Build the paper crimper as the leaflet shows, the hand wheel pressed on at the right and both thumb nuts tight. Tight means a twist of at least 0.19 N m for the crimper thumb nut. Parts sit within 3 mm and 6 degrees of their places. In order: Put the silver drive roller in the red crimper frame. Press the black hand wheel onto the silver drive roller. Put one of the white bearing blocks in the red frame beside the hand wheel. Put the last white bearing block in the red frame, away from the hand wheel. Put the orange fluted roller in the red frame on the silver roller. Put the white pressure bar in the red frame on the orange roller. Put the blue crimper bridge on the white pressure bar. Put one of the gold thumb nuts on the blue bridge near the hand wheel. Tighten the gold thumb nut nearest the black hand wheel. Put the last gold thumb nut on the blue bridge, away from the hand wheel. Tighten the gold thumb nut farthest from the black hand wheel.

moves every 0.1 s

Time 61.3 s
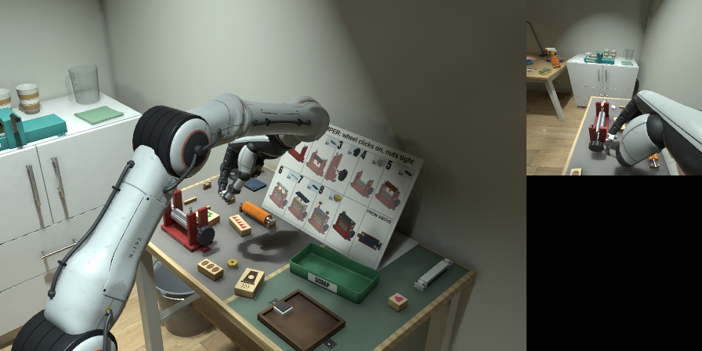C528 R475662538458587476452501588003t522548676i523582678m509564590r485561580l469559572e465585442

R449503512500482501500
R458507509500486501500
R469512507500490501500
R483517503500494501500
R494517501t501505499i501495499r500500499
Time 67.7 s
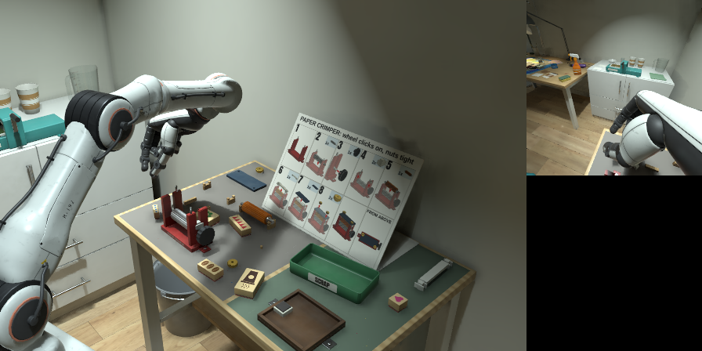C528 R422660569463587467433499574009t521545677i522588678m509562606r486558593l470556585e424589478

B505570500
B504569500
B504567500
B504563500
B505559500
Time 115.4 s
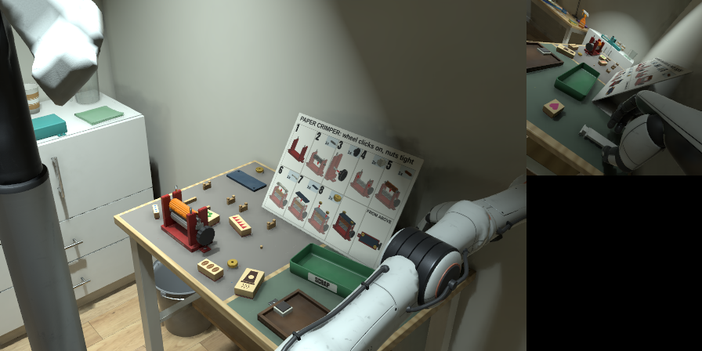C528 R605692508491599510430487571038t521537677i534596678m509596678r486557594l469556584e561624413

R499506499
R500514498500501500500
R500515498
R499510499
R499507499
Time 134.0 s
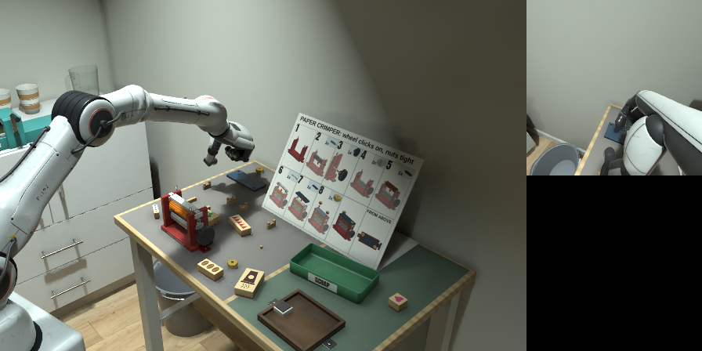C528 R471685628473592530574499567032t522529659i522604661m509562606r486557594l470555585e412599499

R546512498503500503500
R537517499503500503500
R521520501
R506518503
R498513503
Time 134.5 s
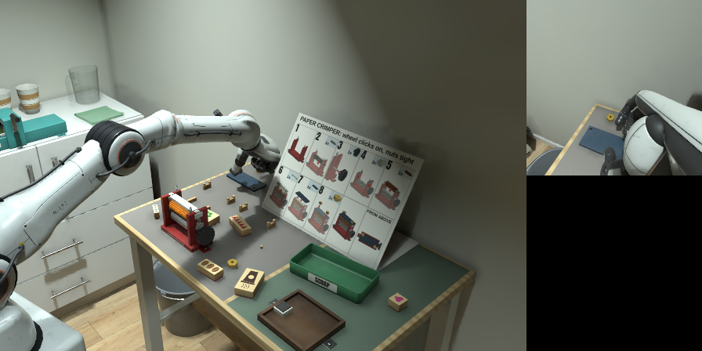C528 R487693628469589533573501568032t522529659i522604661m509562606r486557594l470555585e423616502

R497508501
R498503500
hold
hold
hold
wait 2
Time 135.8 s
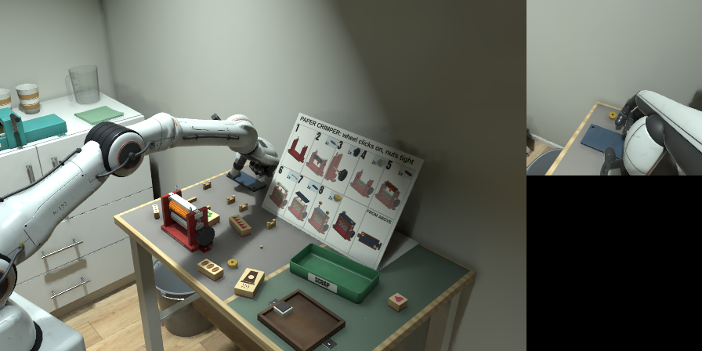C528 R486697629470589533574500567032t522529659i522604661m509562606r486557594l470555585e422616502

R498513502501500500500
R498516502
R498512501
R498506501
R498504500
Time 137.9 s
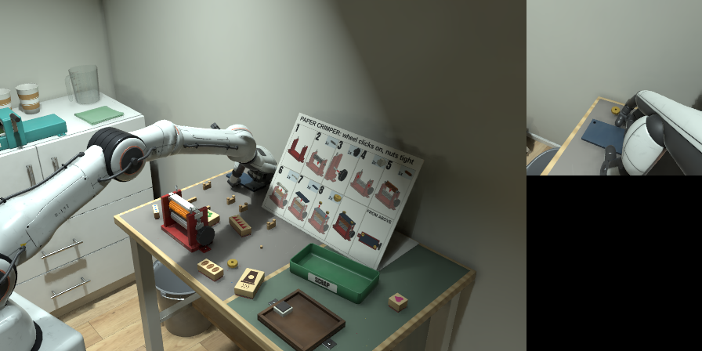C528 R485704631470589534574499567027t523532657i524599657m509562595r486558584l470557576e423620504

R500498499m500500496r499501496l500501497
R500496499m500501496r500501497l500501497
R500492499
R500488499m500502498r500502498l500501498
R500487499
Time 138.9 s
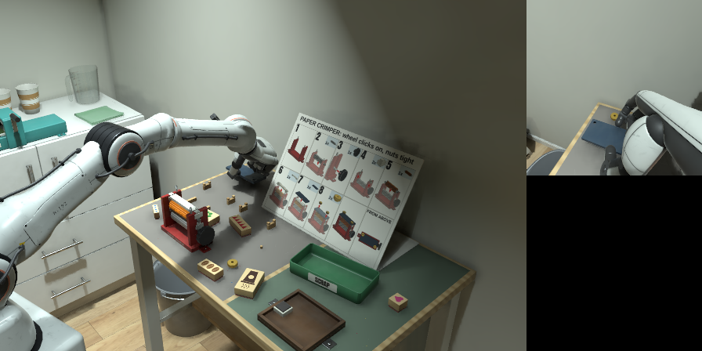C528 R485697631470589534574499567028t523532657i523599657m509564589r485561579l469559572e422617503

hold
hold
hold
R497489493
R493480486
R488476475
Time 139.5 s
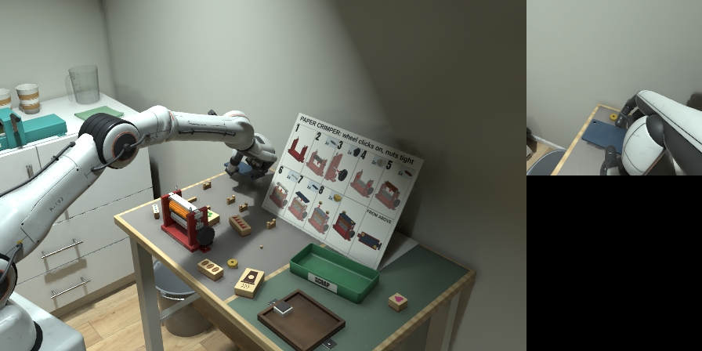C528 R484691627470589535574499567028t523532657i523599657m509564589r485561579l469559572e421611501

R483482465
R480483459
R478482456
R477481454
R477481453
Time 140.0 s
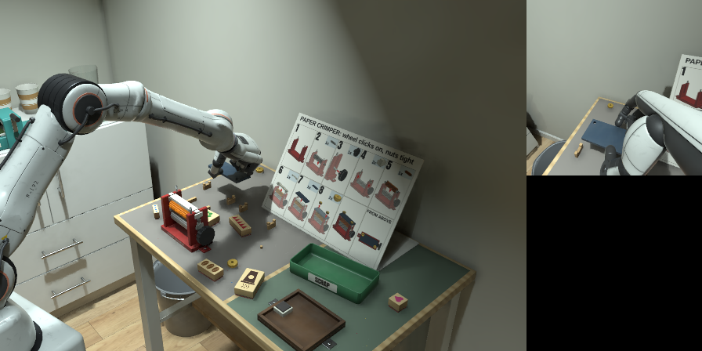C528 R474683607471589536575498566028t523532657i523599657m509564589r485561579l469559572e411585486

R477481454
R477482454499498501500
R478482454
R478482454
R477481454
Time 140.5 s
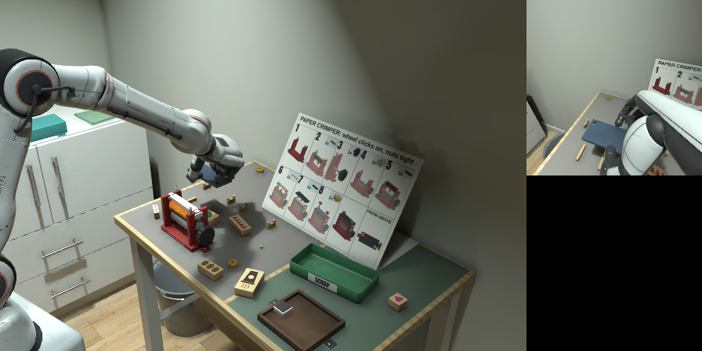C528 R461672580471589536574497567028t523532657i523599657m509564589r485561579l469559572e398568467

R477482454
R477482454
R477482455
R480488460
R483497466
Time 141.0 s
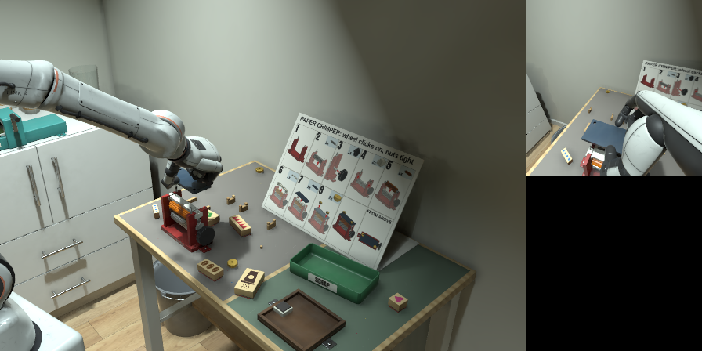C528 R449664556471589536574497567028t523532657i523599657m509564589r485561579l469559572e382560447

R490507478
R496514491
R500515498t501511495i501491497
R500510499
R500504499
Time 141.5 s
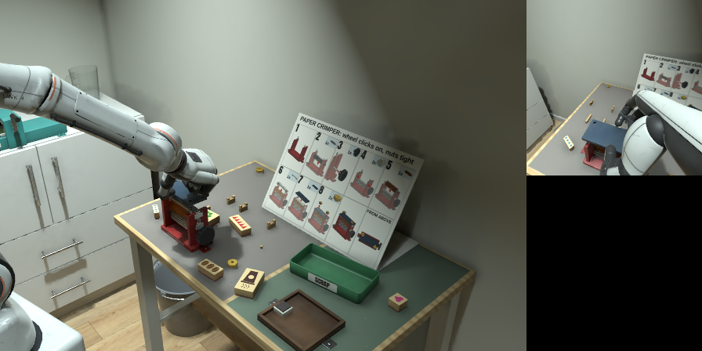C528 R447670552470589534574499568028t523532656i523600657m509564589r485561579l469559572e381560446

hold
hold
R500500499502500500500
R500500499503501500500
R499501499503501500500
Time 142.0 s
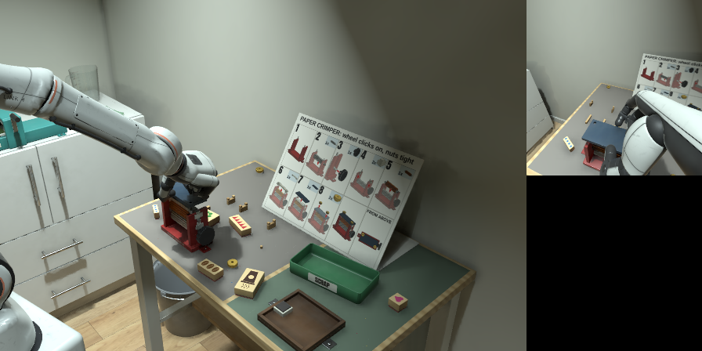C528 R447671552470588537574497567028t523533656i523600657m509564589r485561579l469559572e382560446

R499501500503500499500
R500504500
R500507499501501500500
R500509499
R500509499
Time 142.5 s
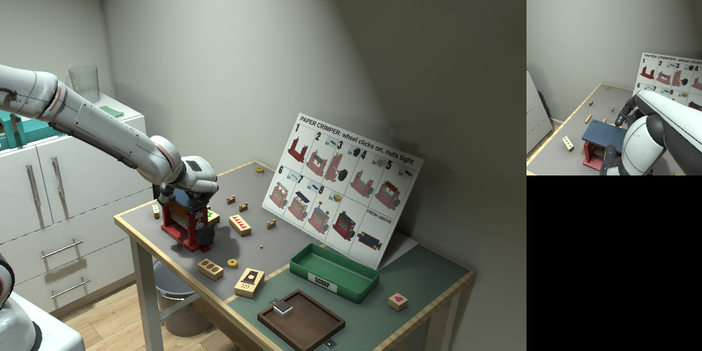C528 R447675553470587539574495567028t523533656i523600657m509564589r485561579l469559572e383560447

R500507499
R499505499
hold
hold
hold
R499500499
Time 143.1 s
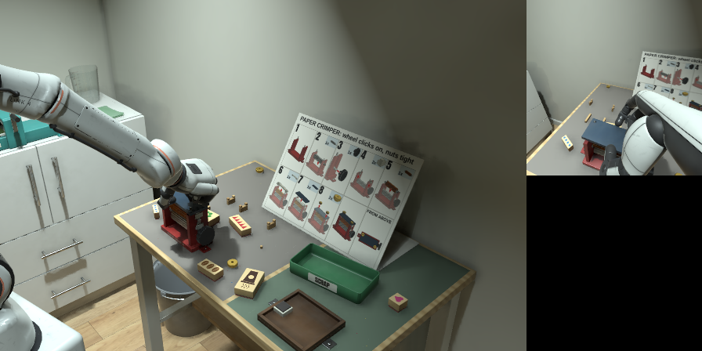C528 R447676553471587539574495567028t524533655i523600657m509564589r485561579l469559572e384560448

R499499499
R499498500
R500498500500499500500
hold
R500500499
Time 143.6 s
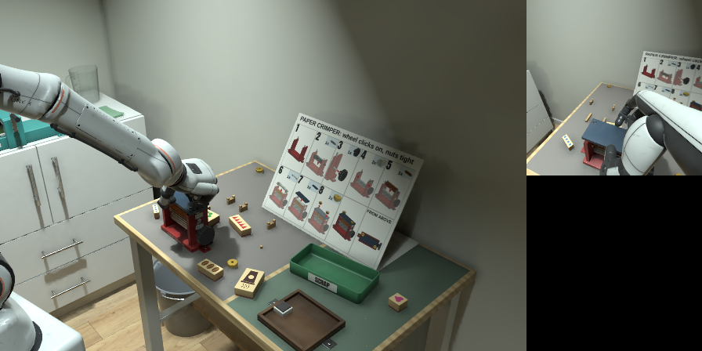C528 R447676553470587539574495567028t524533655i523600657m509564589r485561579l469559572e384560448

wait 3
R499499500
R499499499
hold
hold
R500500499
R501500499
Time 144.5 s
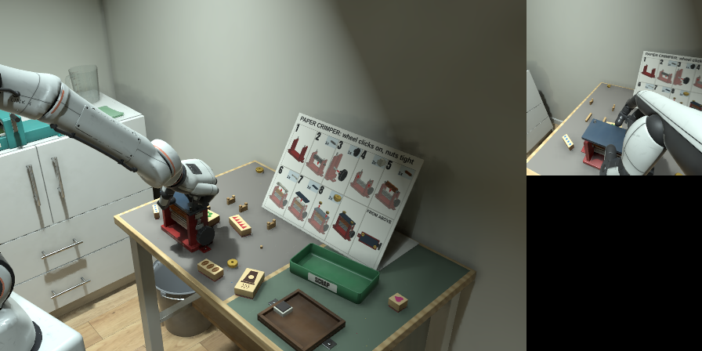C528 R447676552470587539574495567028t524533655i523600657m509564589r485561579l469559572e384560448

hold
R500498500
hold
R499499500
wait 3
R499500499
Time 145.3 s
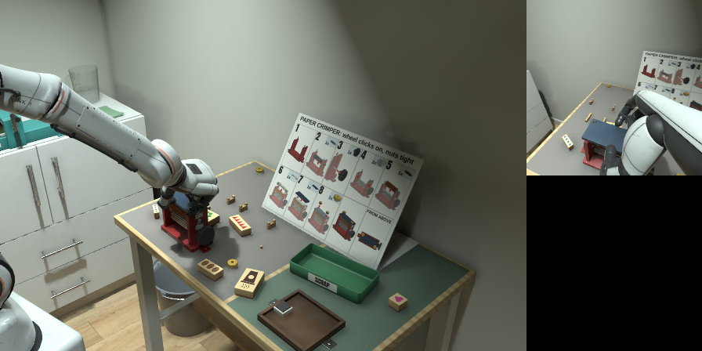C528 R447676553470587539574495567028t524533655i523600657m509564589r485561579l469559572e384560448

Rt501510498i502489496
R500500499
R500500499
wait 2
Rt500505498i501495498
R500500500t499500500i500499500
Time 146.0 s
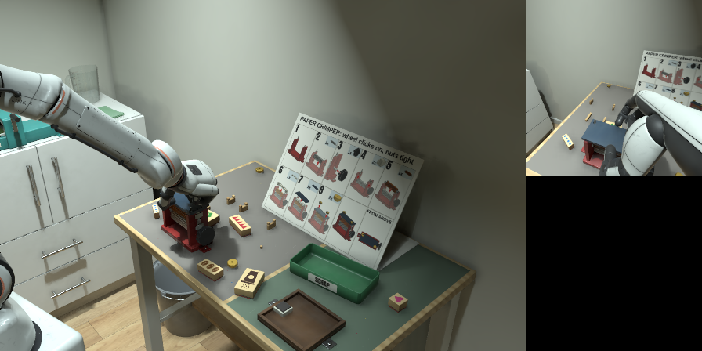C528 R447677552470587539574495567028t524532656i524600657m509564589r485561579l469559572e384560448

Rt500499501i500501502
Rt497499503i499502504
hold
hold
R499494499t499500501
R499485498
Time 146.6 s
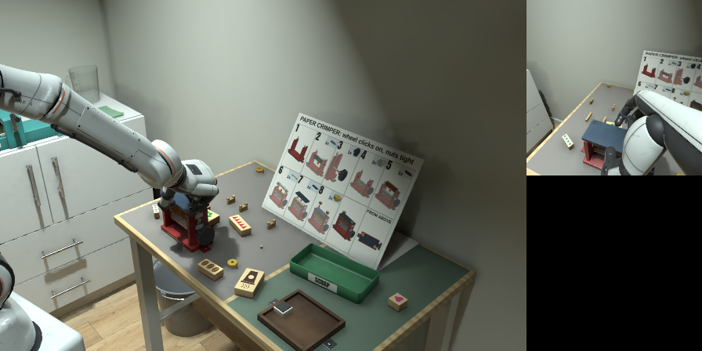C528 R447676553470587539574495567031t521531659i523602661m509564589r485561579l469559572e384560448

R499480498t502499501m500499502r500499502l500499502
R500480499i500501500m500499508
R500485499t501498501i500502500m500497511r500497508l501497507
Rm500498510r500498506l501498504
Rm500500507r501496506l501498508
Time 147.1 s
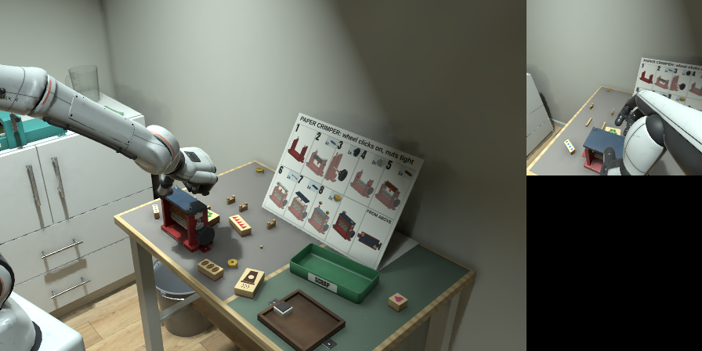C528 R447668552471587539574495567032t523529660i523604661m509561600r486558586l469556578e380559444

R500500500m500501505r501498505
Rl501499505
Rt500499501i500502502m500500502r500500502
Rt501493507i500512511m499501516
Rt501476515i503528516m498513544r499500501
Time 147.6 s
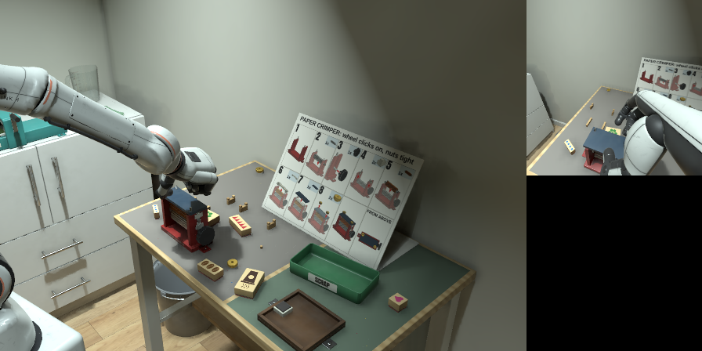C528 R447668552470587539574495567037t523527663i522609666m509561609r487556591l470555584e380559444

Rt501465514i506536512m498552566r499501502l500500501
Rt495466506i509528504m501582552
Rt502479500i505510500m502571524r500501502
Rt499492499i505505499m502533502
Rt500498499m501511499
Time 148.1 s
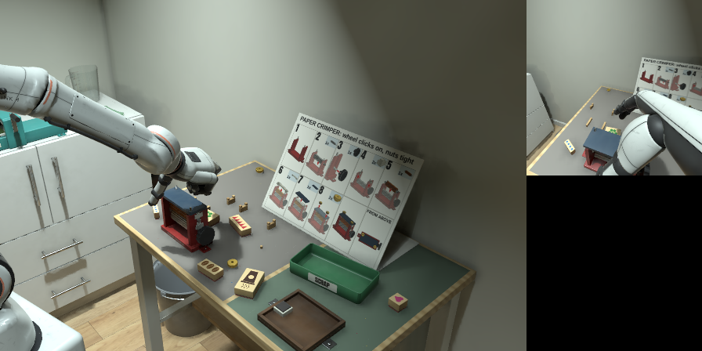C528 R447668552470587539574495567136t523484675i531646678m509645678r486557594l469555585e380559444

Rt498500500m500504500
R499492499t499505501i501491501m500494500
R499481499t500511501i500488501m500487500
R504479496500497498500t500512501i500488500m500487500
R511489490498491496500t500512500i500489500m500488500
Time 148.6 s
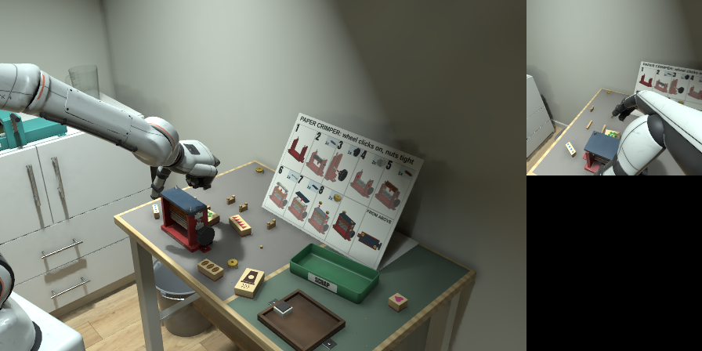C528 R447662552471588538573494568120t521495677i533636678m509636678r486557594l469555585e378559442

R516500485497486494500t500512500i500488500m500487500
R519507482496484493500t500512500i500488500m500488500
R520508481496484492500t500512500i500489500m500488500
R519508481497484492500t500511500i500488500m500488500
R519508481497483492500t500510500i500488500m500488500
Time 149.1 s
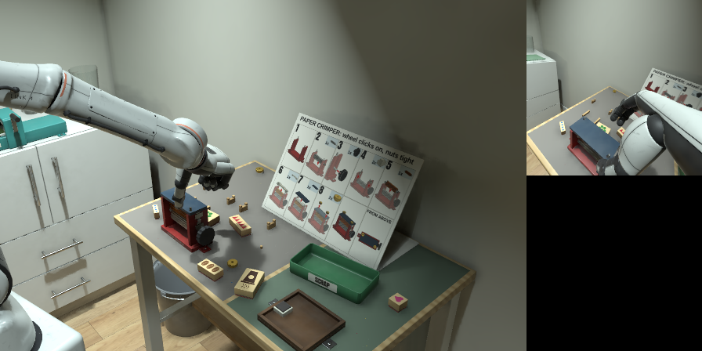C528 R457665542475594525549491586082t521514677i533618678m509617678r486557594l469555585e386560446

R519509481496483492500t500510500i500488500m500488500
R519509481496484492500t500510500i500488500m500488500
R519508481496484492500t500510500i500488500m500488500
R519508481496484492500t500510500i500495500m500495500
R519509481496484492500t500510500i500495500m500495500
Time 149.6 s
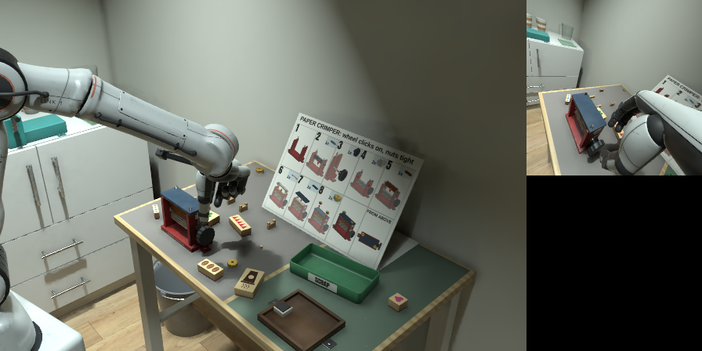C528 R469670531484598511518492598048t521529677i533599678m509599678r486557594l469555585e396563449

R518509481496484492500t500502500m500498500
R518508481496484492500t501512497i499490498m500491498r500501497l501501497
R517511481496484493500t500503500i500499500m500499500r500501500l501500500
R516517482496485493500t501509498i500496499m500497499r500500499l501500499
R513524486497488494500t500496501i501504501m500504501r500500502l500500501
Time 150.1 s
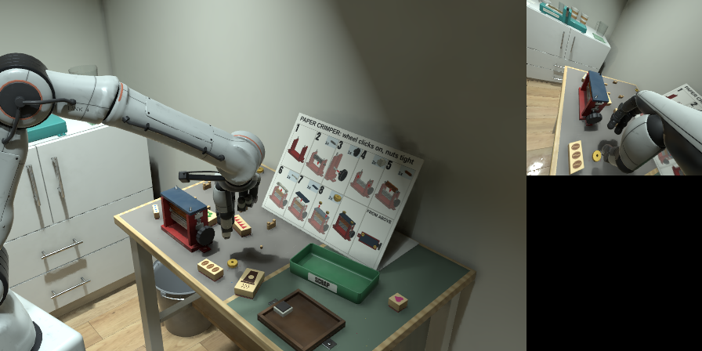C528 R478676521496600502490497599033t522539676i533594677m509593677r486558593l470555584e406567451

R507530491498493496500t500498501l500500501
R503530496499497498500r500500501
R500525499
R499517499
R498510499
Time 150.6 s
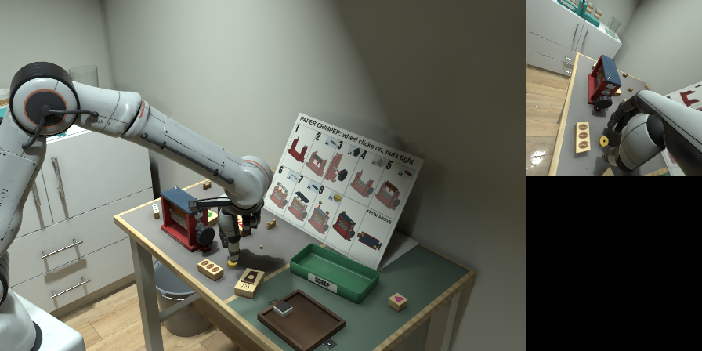C528 R482691518500600500480500598038t522537677i534596678m509596678r486557594l470555585e413571454

R499504499
hold
hold
R499507500
R499515501
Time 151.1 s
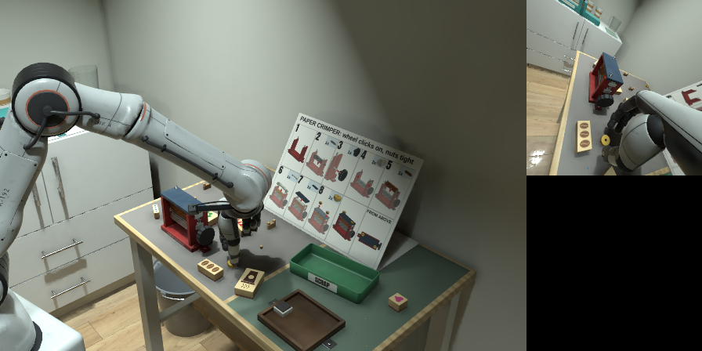C528 R482694518501600500480500598038t522537677i534596678m509596678r486557594l470555585e414571454

R499516501
R499511500
R499507499
R500504499
R500502499
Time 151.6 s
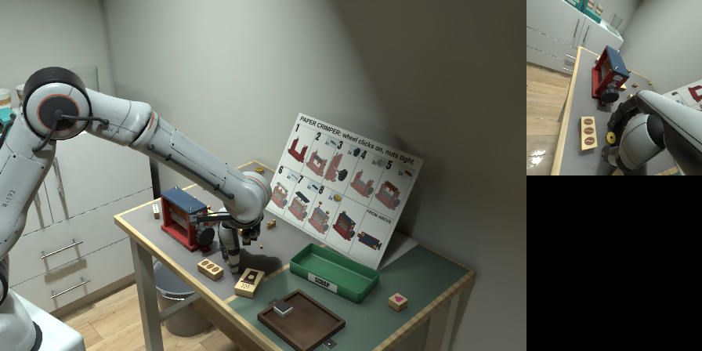C528 R482700518500600500480500598038t522537677i534596678m509596678r486557594l470555585e417573455

hold
Rt499503500i500497500m500498500
Rt499505500i500495500m500496500
Rt499506500i500495500m500496500
Ri500495500m500496500
Rt500506499i500495500m500496500
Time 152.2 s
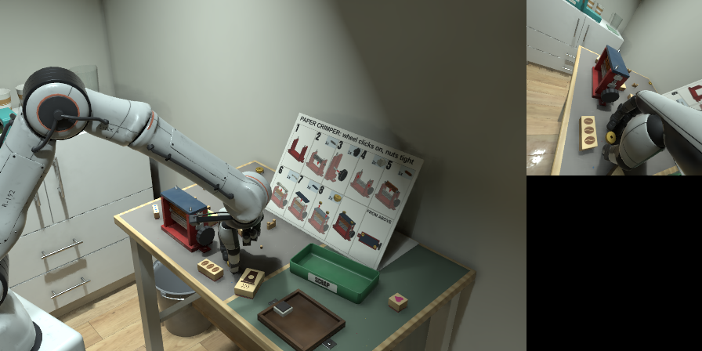C528 R482700518501600499480501598030t521540677i534591678m509592678r486557594l470555585e417573455

Rt500506499i500495500m500496500
Ri500495500m500496500
Rt500500501i500494500m500496500
R499499499t500498500i500500499m500496500
R499495499t500499500m500495500
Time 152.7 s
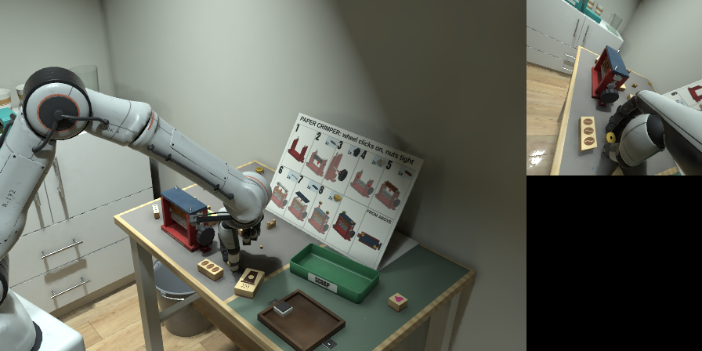C528 R482700518501600500480500598021t521543677i534585678m509586678r486557594l470555585e417573455

R499489499t501506498i499497499m500500499l500500499
R500480499t501512498i499493500m500499499r500500497l500501497
R498474501500499500500t501511498i499493499m500499499r500500496l501501496
R489469507500497500500t500508498i499495499m500497499r500500496l501501496
R479467514500494500500t499498502i501498501m500497501r500500503l500499503
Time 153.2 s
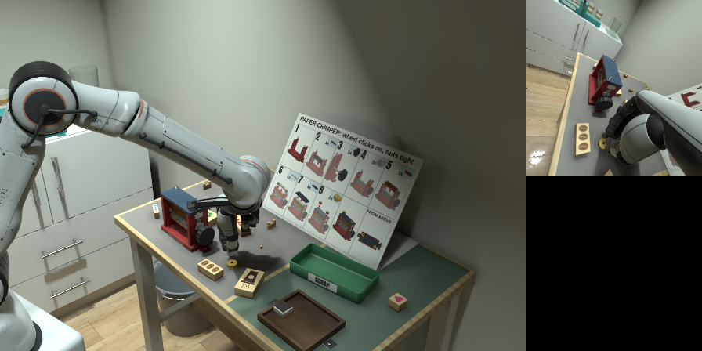C528 R480689520501600500479500598005t522554675i533579677m509583677r486557590l470556581e411570454

R472465519499492500500t499497502l500499504
R468464522499491500500t499498502i501497501m500497501
R466463523500490500500t500504500i500495500m500495500
R466463522500490500500t500505500m500495500
R468466521500491501500t500505500m500495500
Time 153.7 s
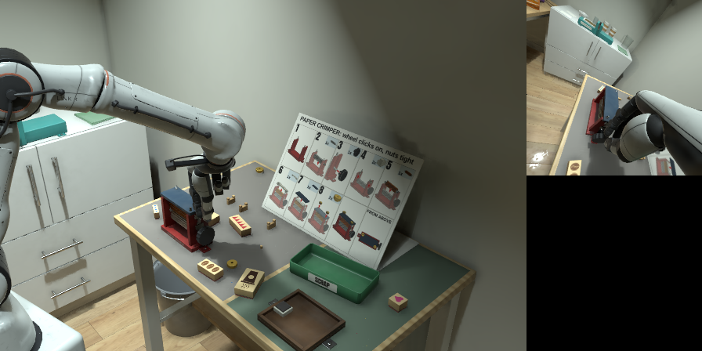C528 R464670531503600500462501593000t521555677i534574678m509577678r486557594l470555585e398564453

R472472519500492501500t500504500m500496500
R481488513500494501500t500502499i500498499m500499499
R490504507t501506498i499496499m500497499r500500497l500500498
R496511502t501511497i498494498m499495498r500500496l501500496
R499507500t501512497m499495498r500500496l501501496
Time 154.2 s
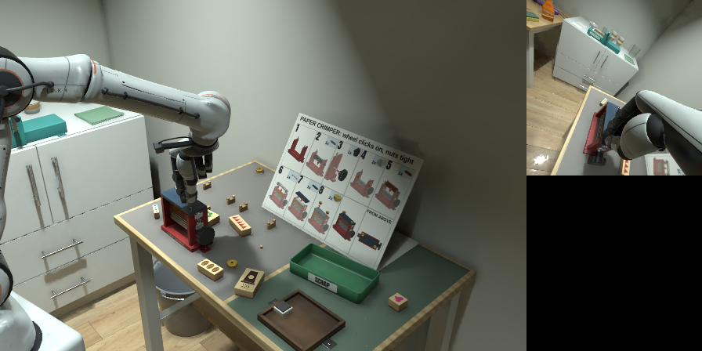C528 R455666537502600499455502589000t521559676i534572678m509573677r486557591l470555583e395563454

R499502499r500500496l501501496
Rm500496498r500500496l501501496
Rt501509497i499495498r500500496
Rt501508497r500501496l500501497
Rr499501496l500501497
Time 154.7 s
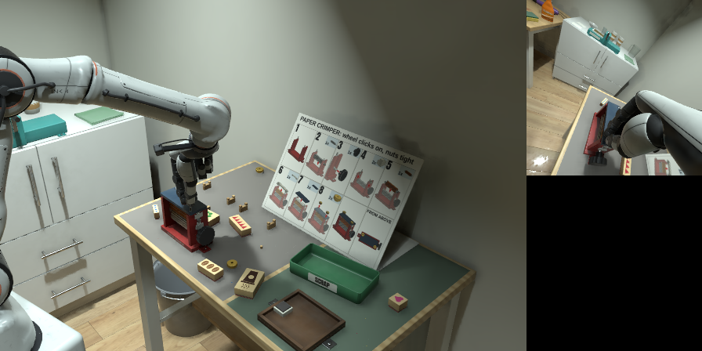C528 R455666537502600500455501589000t521560676i534572678m509573677r486557585l470557577e395563454

Rt501509497r499501496l500501497
Rt501510496m500495498r499501497l500501497
R500498499m500496498r500501498
R500488499t501502498i500502499m500502499r500500502l501500501
R502479498t500488501i502514501m500513501l501499505
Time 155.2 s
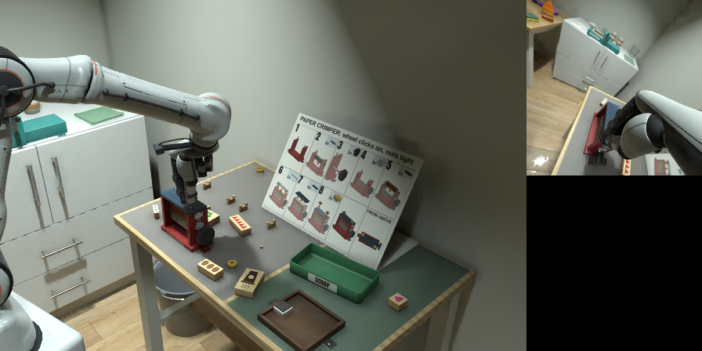C528 R455666537502600500455501589000t521560676i534572678m509573677r486558581l469559573e395563453

R513492490500503500500t500478501i501520500m500516500r500499507l501497509
R524513481500506501500t500478501i499516500m500520501r500499506
R532528475500507501500i499512500l500500504
R534532474500508500500r500500503l500500503
R534533473500508500500i500503500r500500503
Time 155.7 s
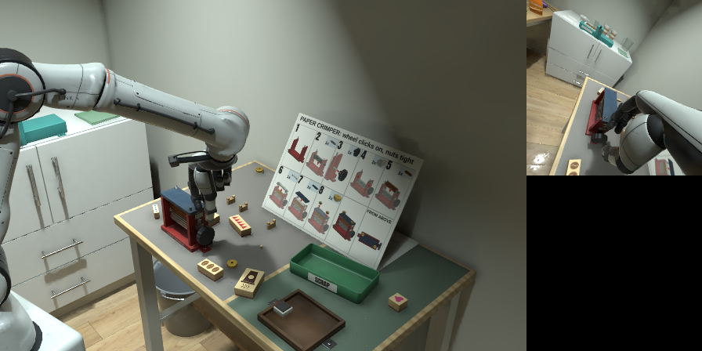C528 R466669529501600500462501593036t522537676i534594678m509596678r486557589l470556582e401565453

R534533474500508500500r500500503
R529533478500507500500r500500503
R521532483500506499500
R512528490
R503521496
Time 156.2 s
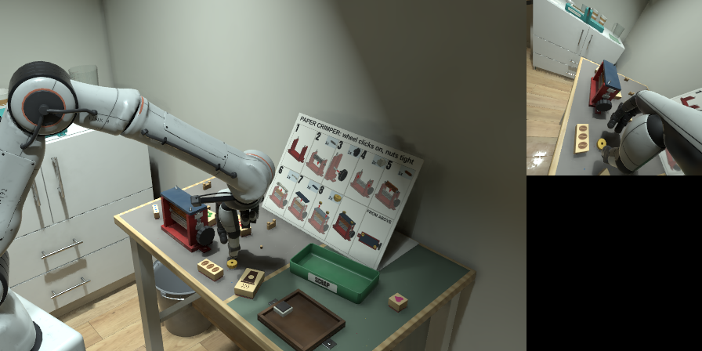C528 R481687518500600500475500597038t522536676i534596678m509596678r486557594l470556584e413571453

R499513499
R499507500
R499503500
R499500500500500500500
hold
